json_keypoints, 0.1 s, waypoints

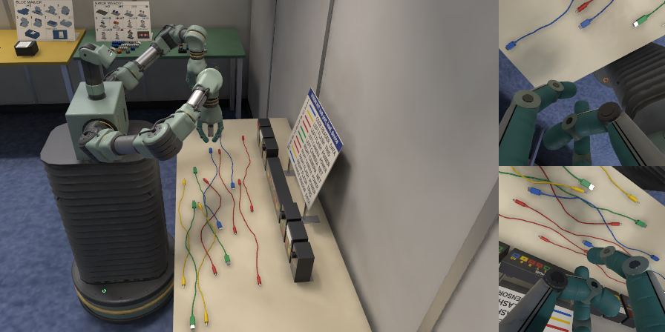R 450 -217 301, 0 0 -100, 0 100 0, 23, tips 0 28 102, 13 8 147, -13 8 147. L 416 175 311, 0 0 -100, 0 -100 0, 24, tips 0 -29 102, 13 -8 147, -13 -8 147. Base. Camera 402 -1465 1127, 12 79 -60, 99 -13 4
{"right": {"points": [450.6, -217.4, 420.8, 450.3, -238.8, 300.8, 450.3, -195.6, 300.8], "thumb": [0.0, 28.2, 101.7], "index": [13.3, 7.5, 146.9], "middle": [-13.4, 7.5, 146.9]}, "left": {"points": [416.0, 175.3, 430.7, 415.8, 153.4, 310.7, 415.8, 197.4, 310.7], "thumb": [0.0, -28.7, 102.3], "index": [13.5, -7.8, 146.5], "middle": [-13.5, -7.8, 146.5]}, "base": [0.0, 0.0, 0.000]}

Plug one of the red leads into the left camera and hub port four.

{"right": {"points": [452.1, -217.8, 419.1, 451.8, -239.3, 299.1, 451.9, -196.0, 299.2], "thumb": [0.0, 28.1, 101.1], "index": [13.1, 7.3, 146.8], "middle": [-13.1, 7.3, 146.8]}, "left": {"points": [415.8, 175.5, 430.7, 416.3, 153.5, 310.7, 415.5, 197.3, 310.7], "thumb": [0.0, -28.3, 101.6], "index": [13.2, -7.2, 146.8], "middle": [-13.2, -7.2, 146.8]}, "base": [-0.3, -0.2, 0.000]}
